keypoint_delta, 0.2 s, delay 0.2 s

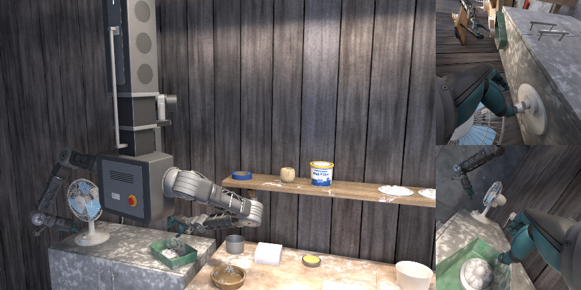R -252 794 1818, -48 79 39, -61 -61 50, 56, tips 15 11 124, 21 82 125, 4 82 125, -13 82 122. L -845 821 1899, 8 62 78, -99 -1 10, 28, tips 15 -17 124, 15 -77 126, 6 -43 74, -10 -40 66. Base. Camera 952, 0 17 99, 100 1 0

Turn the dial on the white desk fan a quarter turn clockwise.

R500500500t500501500i499500500r500500499 L499497497505500501496500501t500500500i500500500m500500500r500500499 B500500500
